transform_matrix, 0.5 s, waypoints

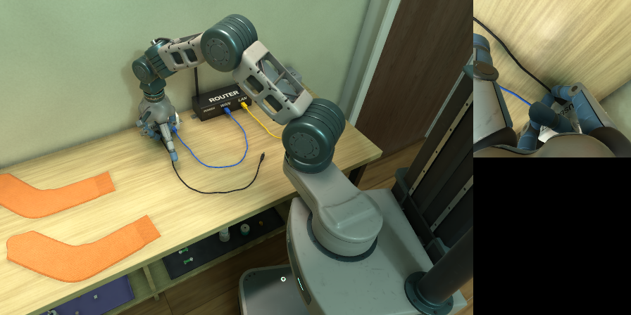R 482 -471 788, 3 -5 -100, 34 -94 6, 84, tips 0 -126 135, 11 0 158, 0 -23 98, -7 0 156. Base. Camera 370 373 1551, -11 -68 -73, -99 14 2
matrix: 0.940 0.341 0.026 0.482 0.342 -0.938 -0.053 -0.471 0.006 0.059 -0.998 0.788; gripper: 0.084; thumb: 0.000 -0.126 0.135; index: 0.011 0.000 0.158; middle: 0.000 -0.023 0.098; ring: -0.007 0.000 0.156
base: 0.000 0.000 0.000

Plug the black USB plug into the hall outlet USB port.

matrix: 0.940 0.341 0.024 0.482 0.341 -0.939 -0.052 -0.468 0.005 0.057 -0.998 0.787; gripper: 0.083; index: 0.016 0.000 0.158; ring: -0.012 0.000 0.155
base: 0.000 0.000 0.002
